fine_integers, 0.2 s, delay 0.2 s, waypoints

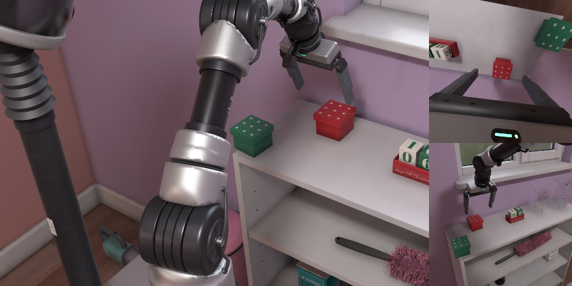R 691 181 156, 36 0 -93, 0 100 0, 128. Camera -532 -634 1052, 59 57 -57, 64 -76 -11
69098,18060,15601,-69,27744,2,12800

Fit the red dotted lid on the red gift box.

67244,17661,16705,-72,27831,-55,12800
